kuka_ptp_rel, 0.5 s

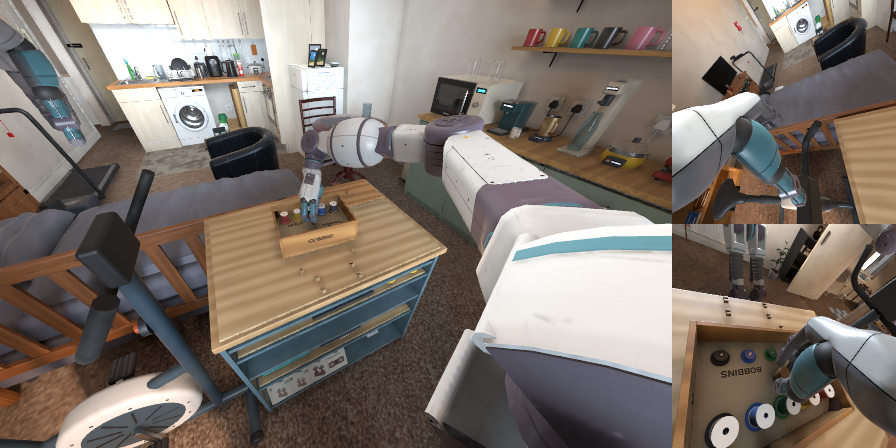R joints 110 60 -100 68 127 -89 -114, 699 -492 102, 3 -1 -100, -46 89 -2, 20, tips 21 38 153, 33 79 154, 9 79 154. L joints 108 10 -46 83 40 -109 46, 831 -41 491, 0 0 -100, -100 0 0, 119, tips 22 14 152, 30 -130 154, 6 -130 154. Torso joints 469. Camera 180 -62 619, 52 -56 -64, -73 -68 0

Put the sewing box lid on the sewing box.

R: PTP_REL {A1 1.75, A2 1.05, A3 1.54, A4 1.03, A5 -0.27, A6 -2.02, A7 2.58}
R: GRIP(22.6)
R: SET_thumb({thumb_x 0.8, thumb_y -1.3, thumb_z 0.8})
L: PTP_REL {A1 0.00, A2 0.01, A3 0.00, A4 0.05, A5 0.00, A6 -0.03, A7 0.02}
